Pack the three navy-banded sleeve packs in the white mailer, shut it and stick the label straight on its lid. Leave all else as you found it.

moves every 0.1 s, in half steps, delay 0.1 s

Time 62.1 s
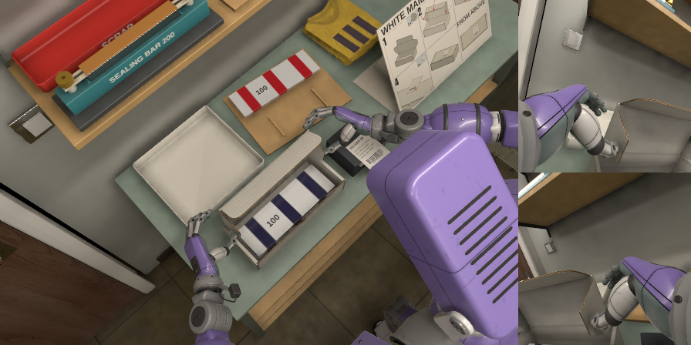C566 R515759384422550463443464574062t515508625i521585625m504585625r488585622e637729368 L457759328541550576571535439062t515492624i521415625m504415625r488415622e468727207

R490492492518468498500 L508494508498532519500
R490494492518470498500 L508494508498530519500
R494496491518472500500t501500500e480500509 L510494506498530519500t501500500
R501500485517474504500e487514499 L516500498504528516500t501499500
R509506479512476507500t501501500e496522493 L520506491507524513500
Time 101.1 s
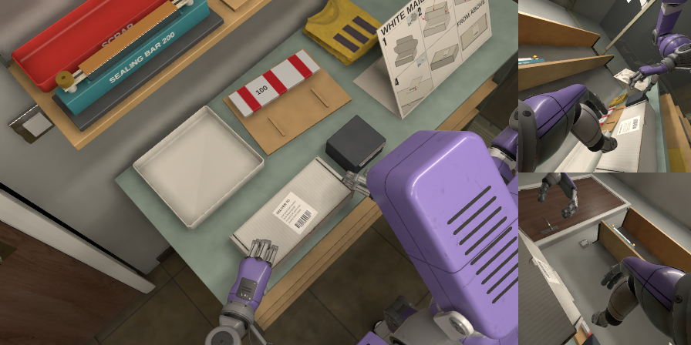C566 R538763355437548561440420501055t515512624i523581626m506582625r490540566e633725372 L485752305519581556474559423048t515485625i521422625m504422625r487422622e472704191

hold
B499500500
B490500500
B475500500
B460500500
B452500500
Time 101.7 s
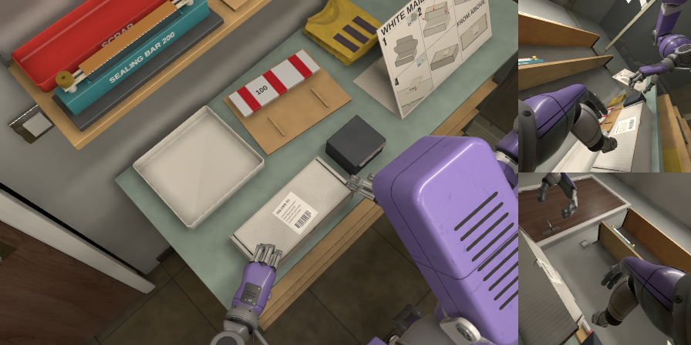C566 R544764349437548560440420501055t515512624i523581626m506582625r490540566e639725365 L491752298519581556475559423048t515485625i521422625m504422625r487422622e478704184

B453500500
B462500500
B478500500
hold
hold
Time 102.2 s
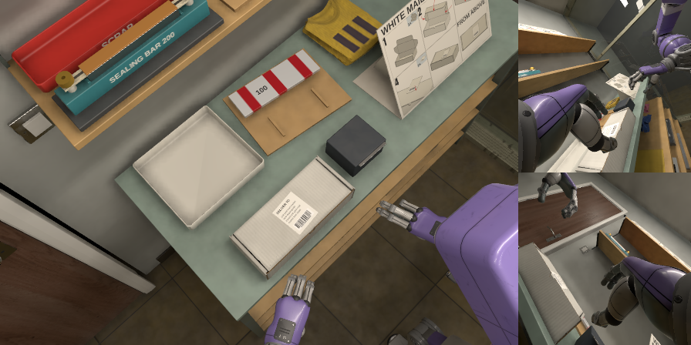C566 R557763336436548561441420501055t515512624i523581626m506582625r490540566e651725353 L504751285518581556474559424048t515485625i521422625m504422625r487422622e490704172

hold
hold
hold
hold
hold
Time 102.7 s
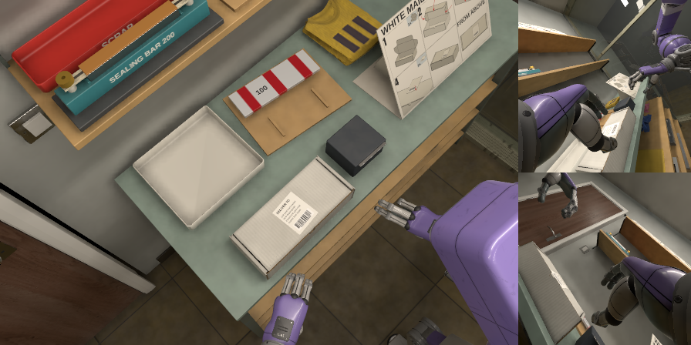C566 R556763337437548561440420501055t515512624i523581626m506582625r490540566e650725354 L503752286519581556474559423048t515485625i521422625m504422625r487422622e489704172

hold
hold
hold
hold
hold
